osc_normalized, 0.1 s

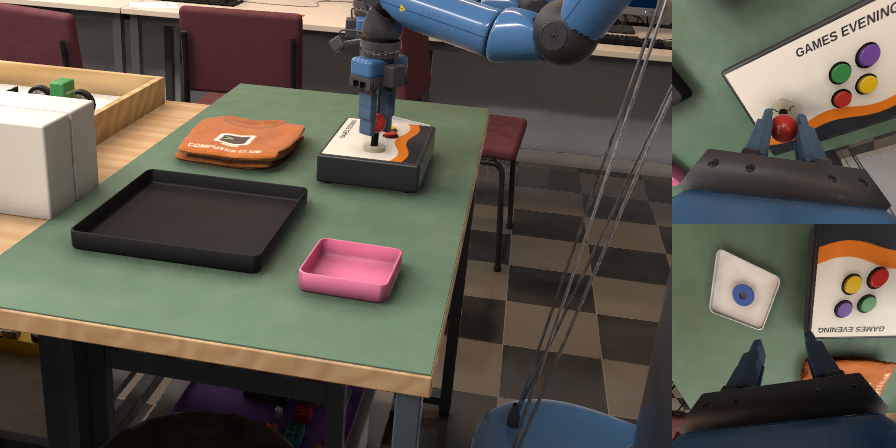R 514 -292 128, 0 0 -100, 0 100 0, 56. L 491 -53 99, 0 0 -100, -68 -73 0, 32. Base. Camera 500 1420 528, 3 -92 -39, -100 -5 5

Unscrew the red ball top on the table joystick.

[0.000, 0.000, 0.000, 0.000, 0.000, 0.000, -0.19, 0.000, 0.000, 0.000, 0.001, 0.008, 0.008, 0.06, 0.000, 0.000, 0.000]
